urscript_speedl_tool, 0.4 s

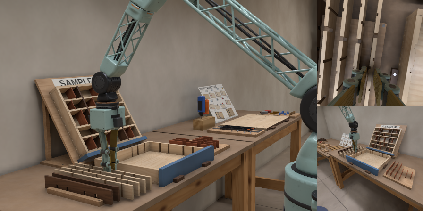R -200 418 1425, 0 100 -1, 56 0 83, 18. Camera 477, 0 12 99, 100 2 0

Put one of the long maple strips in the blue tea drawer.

speedl(in_tool([0.001, 0.001, 0.008, 0.00, 0.00, 0.00]), a=5)
rq_move(229)
